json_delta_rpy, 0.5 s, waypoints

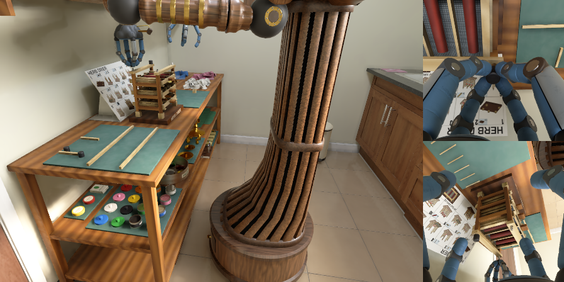R 517 -457 1178, 12 23 -97, -28 94 19, 140, tips 0 -80 179, 79 0 179, 0 79 179, -79 0 179. L 697 -76 1110, 0 1 -100, -65 76 1, 15, tips 0 17 178, 18 1 179, 0 -18 179, -17 0 178. Base. Camera 165 1143 1302, 10 -89 -44, -99 -11 0

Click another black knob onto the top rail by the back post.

{"right": {"position": {"x": 0.1, "y": -0.6, "z": -0.2}, "grip": 0.72, "thumb": {"thumb_x": 0.0, "thumb_y": -0.2, "thumb_z": 0.0}, "index": {"index_x": 0.1, "index_y": 0.0, "index_z": -0.2}, "middle": {"middle_x": 0.0, "middle_y": 0.3, "middle_z": 0.0}, "ring": {"ring_x": -0.4, "ring_y": 0.0, "ring_z": 0.0}}, "left": {"position": {"x": 0.8, "y": 0.9, "z": -4.2}, "rotation": {"roll": -0.1, "pitch": -0.1, "yaw": 0.0}, "grip": 0.00, "thumb": {"thumb_x": 0.0, "thumb_y": -16.6, "thumb_z": -9.5}, "index": {"index_x": -25.2, "index_y": -0.3, "index_z": -15.4}, "middle": {"middle_x": 1.0, "middle_y": 26.8, "middle_z": -17.2}, "ring": {"ring_x": 23.3, "ring_y": -0.6, "ring_z": -14.4}}, "base": {"forward": 0.1, "left": 0.0, "turn_left": 0.0}}
